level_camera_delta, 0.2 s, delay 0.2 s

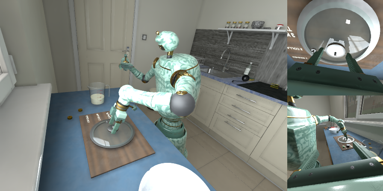R -107 294 1147, 25 10 -96, -95 -14 -26, 110. L -115 476 583, -32 94 -12, 36 0 -93, 72. Base. Camera 526, 5 42 91, 99 -12 0

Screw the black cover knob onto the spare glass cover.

R500500500 L499471507505489501500 B500500500
